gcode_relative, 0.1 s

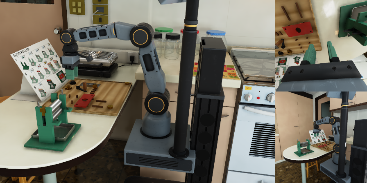R 480 -1 972, 0 1 -100, -3 100 1, 36. Base. Camera -53 1248 1436, 15 -91 -38, -98 -18 2

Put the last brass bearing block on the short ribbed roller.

G91 G1 X0.0 Y-22.4 Z-9.1
